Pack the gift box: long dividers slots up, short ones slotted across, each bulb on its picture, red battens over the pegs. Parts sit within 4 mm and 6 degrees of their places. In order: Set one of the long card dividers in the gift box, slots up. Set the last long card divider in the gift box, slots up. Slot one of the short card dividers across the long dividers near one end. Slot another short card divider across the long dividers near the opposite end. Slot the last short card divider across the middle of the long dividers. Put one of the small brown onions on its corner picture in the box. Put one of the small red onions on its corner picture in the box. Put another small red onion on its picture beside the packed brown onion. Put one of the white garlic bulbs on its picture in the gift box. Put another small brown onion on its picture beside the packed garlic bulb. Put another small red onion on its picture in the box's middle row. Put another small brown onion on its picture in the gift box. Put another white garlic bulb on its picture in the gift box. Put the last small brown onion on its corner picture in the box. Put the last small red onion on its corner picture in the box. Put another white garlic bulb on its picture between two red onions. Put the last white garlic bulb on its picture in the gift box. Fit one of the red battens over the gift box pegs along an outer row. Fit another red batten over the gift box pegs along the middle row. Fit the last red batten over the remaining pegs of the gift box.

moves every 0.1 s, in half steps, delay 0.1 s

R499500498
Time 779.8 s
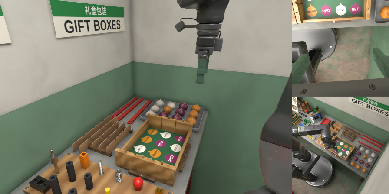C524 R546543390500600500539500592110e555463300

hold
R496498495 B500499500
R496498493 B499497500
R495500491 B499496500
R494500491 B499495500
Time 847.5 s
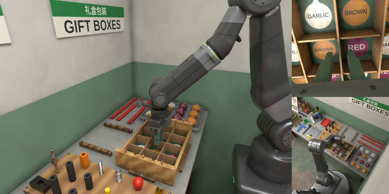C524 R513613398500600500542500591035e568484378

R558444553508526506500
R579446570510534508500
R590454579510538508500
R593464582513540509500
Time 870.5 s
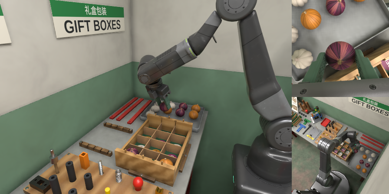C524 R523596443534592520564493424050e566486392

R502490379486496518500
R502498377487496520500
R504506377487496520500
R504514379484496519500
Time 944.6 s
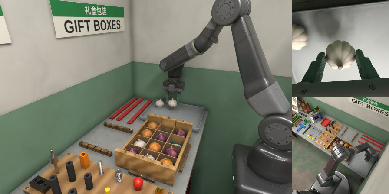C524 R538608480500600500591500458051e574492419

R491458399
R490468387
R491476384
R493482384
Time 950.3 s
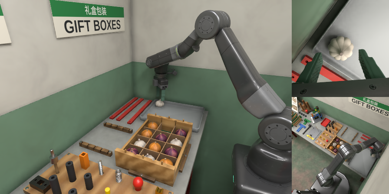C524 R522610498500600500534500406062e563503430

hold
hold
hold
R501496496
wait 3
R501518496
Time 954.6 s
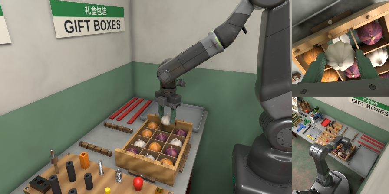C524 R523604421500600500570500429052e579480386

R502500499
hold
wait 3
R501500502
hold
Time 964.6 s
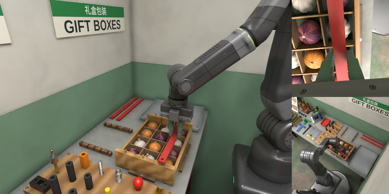C524 R527601391500600500591500458021e590476375

hold
R500500500
R498500501
R499502502
R501510502
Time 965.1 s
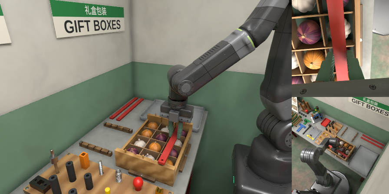C524 R527602391500600500591500458021e590476375

R502516499
R502512499
hold
hold
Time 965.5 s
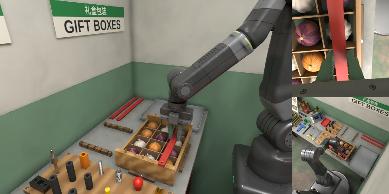C524 R527604391500600500591500458021e588477375

R500500500
hold
hold
hold
R502500499500500500510
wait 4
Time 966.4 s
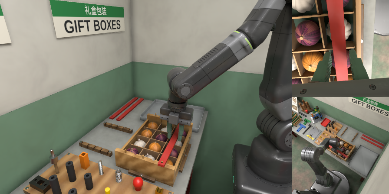C524 R527604391500600500591500458031e588477375

hold
R501492502
R498476507
R490466524
R474470557
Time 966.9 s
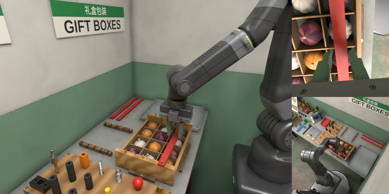C524 R527601392500600500591500458031e589476375

R459480586
R451492600
R448500605
R446506608
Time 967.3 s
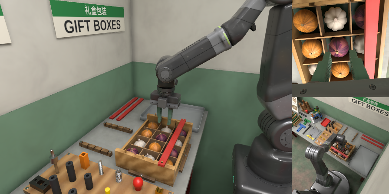C524 R517597411500600499591500458031e584478380

R447508610
R446510608
R448512605
R448514605
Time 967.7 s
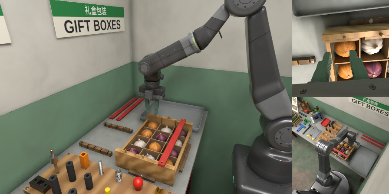C524 R505599435500600499591500458031e569485392

R448514607
R450516605
R450520605
R450522605
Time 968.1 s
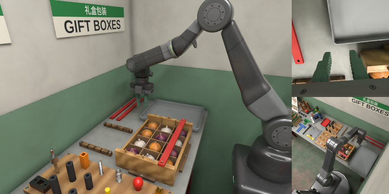C524 R494603459500600499591500458031e556495406

R449526603
R449530601
R454534591
R467536569
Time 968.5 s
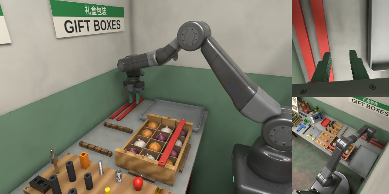C524 R482609482500600499591500458031e545512420

R479530543
R491516519
hold
hold
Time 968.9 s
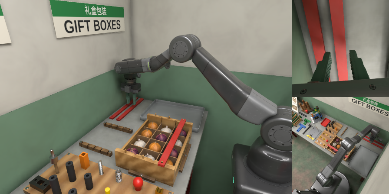C524 R478615491500600499591500458031e539524428

R501496496502500499500
hold
R501504498
R501520498
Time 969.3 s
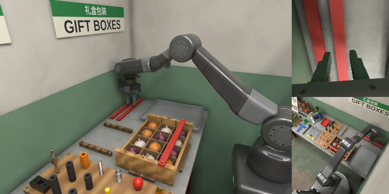C524 R478615490500600500591500458031e539524428

R499532498
R499534498
R501526498
R501512498
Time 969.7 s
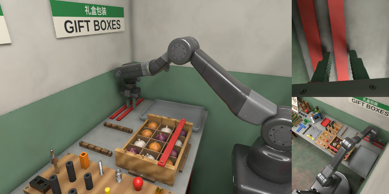C524 R478622490500600500591500458031e538526428

hold
R501498498500500500469
hold
hold
hold
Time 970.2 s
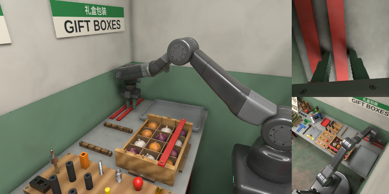C524 R478623490500600500591500458025e537527429

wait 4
R501496498
hold
hold
hold
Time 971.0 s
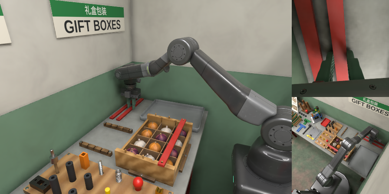C524 R478623490500600500591500458021e538527428

R506476490
R512452474
R522442442
R531446415
R539452398
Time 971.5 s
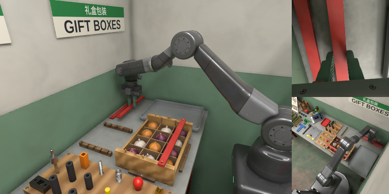C524 R481615484500600500591500457021e541518424

R541460391
R540466390
R540468390
R542472389
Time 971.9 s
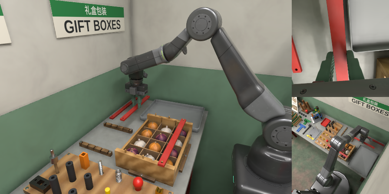C524 R489606461500600501591500458021e551501409

R542476389
R542478389
R542480389
R542482389
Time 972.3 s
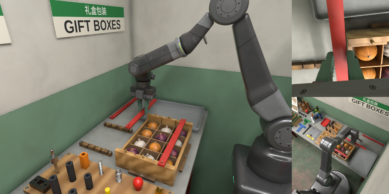C524 R498600436500600501591500458021e562489394

R542484389
R542488389
R541494391
R535504414
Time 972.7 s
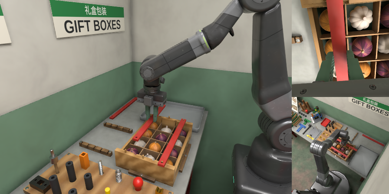C524 R507597411500600501591500458021e574481382

R524512442
R511510470
hold
hold
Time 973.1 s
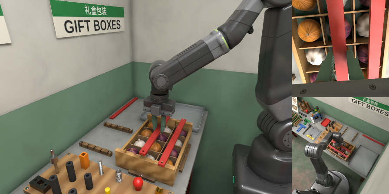C524 R512599397500600500591500458021e579479377

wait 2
R502498499
R502500501
R502504501
R501508502
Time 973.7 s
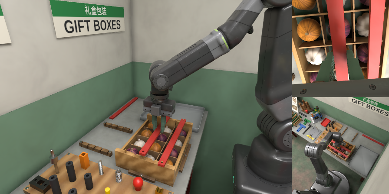C524 R512599397500600500591500458021e579479377

R501508502
R502506501
R504504499
hold
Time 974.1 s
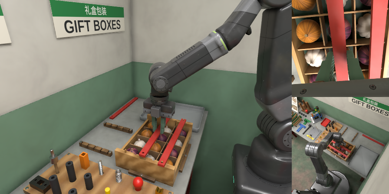C524 R512601398500600500591500458021e578480377

R500500500
hold
R500500500
R501506502
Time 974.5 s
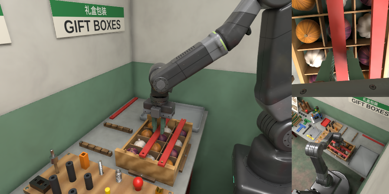C524 R512601398500600500591500458021e577480377

R502514499
R502514499
R502506499
hold
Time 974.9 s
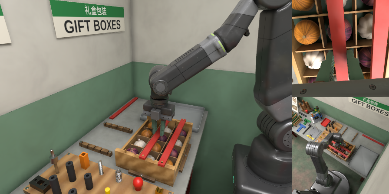C524 R512604398500600500591500458021e575481377

hold
hold
hold
R502500501
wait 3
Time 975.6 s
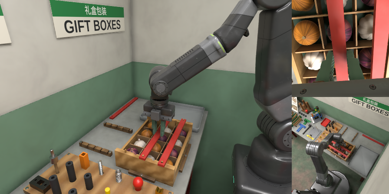C524 R512604398500600500591500458021e575481377

R502500499500500500510
hold
hold
hold
R501488502501500502469
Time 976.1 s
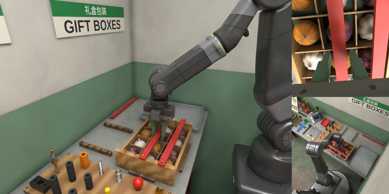C524 R512604398500600500591500458031e575481377

R498470507
R489464528501500504500
R473472559504500507500
R457486586505500511500
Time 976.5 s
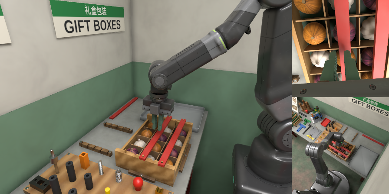C524 R510599402498600501591502458001e578480378

R451498602508500514500
R448504607509500516500
R446508608508500514500
R446512608508500514500
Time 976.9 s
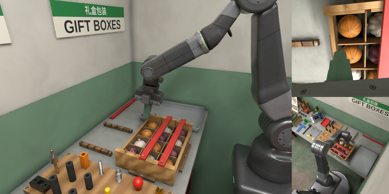C524 R499598424488599506590514458000e572483386

R446514608507500517500
R448514607507500517500
R448516607509500516500
R448518605509500516500
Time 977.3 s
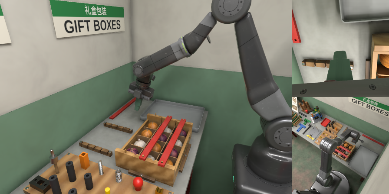C524 R487602449477597511588526459000e562489397

R448520605509500516500
R448522605509500516500
R450524605508500514500
R450526605508500514500
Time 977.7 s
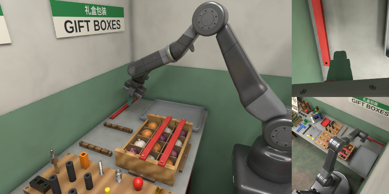C524 R476607472466593516584538461000e554499409

R449528603507500517500
R454530589506500515500
R466532565505500511500
R479524539504500507500
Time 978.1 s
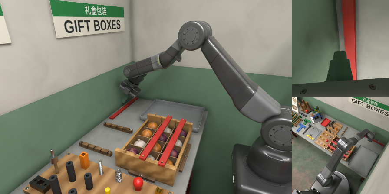C524 R466613494457588520580548463000e546512422

R492510515
hold
hold
hold
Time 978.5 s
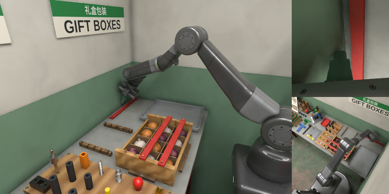C524 R464616497455587521579550463000e544517426

hold
hold
R501496496
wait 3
R499514498
R502528499
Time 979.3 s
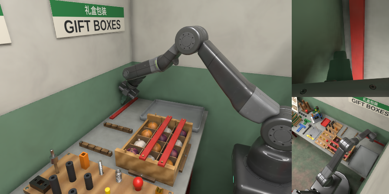C524 R464616497455587521579550463000e544516426

R507524496
R514512492
R520502490
R524504489
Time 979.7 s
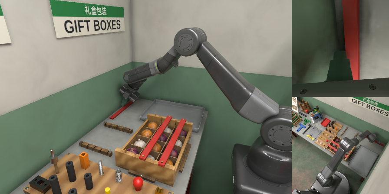C524 R465620496455587521579550464000e543518426

R522500490
R522498488
R524498487
R522496490
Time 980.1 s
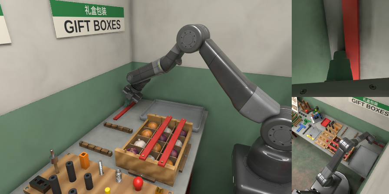C524 R469621494455587521579550464000e546515425

R513480494
R505464496498500494531
R507470494490500480500
R511484493485500467500
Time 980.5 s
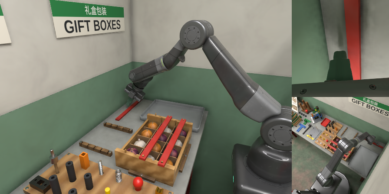C524 R472617493456588521579548463000e548511424

R515494494480500458500
R516496491479500452500
R514496492480500458500
R512498492485500469500
